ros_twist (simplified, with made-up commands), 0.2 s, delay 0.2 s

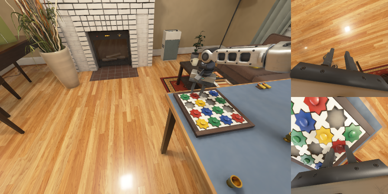R 540 -381 47, 0 0 -100, 61 79 0, 34. L 407 608 100, 0 0 -100, 84 -55 0, 34. Base. Camera 122 -15 447, 73 -13 -67, -18 -98 0

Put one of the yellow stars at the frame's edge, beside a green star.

right_twist: {linear: {x: -0.152, y: 0.071, z: 0.152}, angular: {x: 0.00, y: 0.00, z: 0.00}}
right_gripper: {position: 0.034}
left_twist: {linear: {x: 0.000, y: 0.000, z: 0.000}, angular: {x: 0.00, y: 0.00, z: 0.00}}
left_gripper: {position: 0.034}
cmd_vel: {linear: {x: 0.000, y: 0.000}, angular: {z: 0.00}}
